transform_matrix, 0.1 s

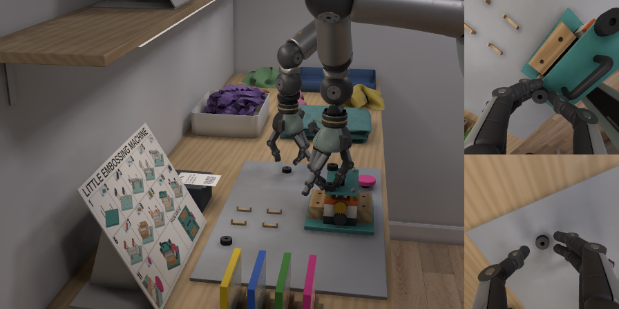R 561 -279 53, 0 0 -100, -96 28 0, 39, tips 0 -29 145, 23 28 146, 0 28 147, -23 100 131. L 410 68 133, 1 1 -100, -81 -59 -1, 23, tips 0 19 145, 23 -7 144, 0 -22 147, -23 -83 143. Base. Camera 337 1568 765, 19 -92 -35, -98 -21 -1
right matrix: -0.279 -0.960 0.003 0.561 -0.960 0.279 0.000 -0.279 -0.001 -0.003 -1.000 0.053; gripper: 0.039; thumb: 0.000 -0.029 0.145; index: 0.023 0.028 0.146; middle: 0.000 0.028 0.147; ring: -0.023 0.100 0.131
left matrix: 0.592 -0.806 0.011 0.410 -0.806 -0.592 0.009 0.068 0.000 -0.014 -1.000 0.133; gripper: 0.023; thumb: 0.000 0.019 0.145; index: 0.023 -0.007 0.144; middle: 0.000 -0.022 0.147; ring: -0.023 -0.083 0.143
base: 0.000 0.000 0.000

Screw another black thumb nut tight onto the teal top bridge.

right matrix: -0.279 -0.960 0.004 0.560 -0.960 0.279 0.000 -0.279 -0.001 -0.004 -1.000 0.052; middle: 0.000 0.027 0.147; ring: -0.023 0.103 0.129
left matrix: 0.362 -0.932 0.003 0.409 -0.932 -0.362 0.007 0.069 -0.005 -0.005 -1.000 0.133; index: 0.023 -0.007 0.143; middle: 0.000 -0.023 0.147; ring: -0.023 -0.087 0.141
